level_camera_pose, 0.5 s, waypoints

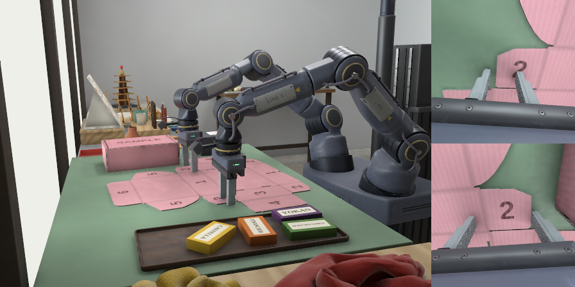R -93 361 1338, 2 100 -6, -34 6 94, 90. L 22 362 1024, -2 100 7, -34 -7 94, 41. Base. Camera 377, 0 21 98, 100 2 0
R477590585502600494466506594090 L506591506498600507466493594041 B500500500

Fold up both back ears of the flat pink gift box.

R478590581503600494466507594090 L505590507
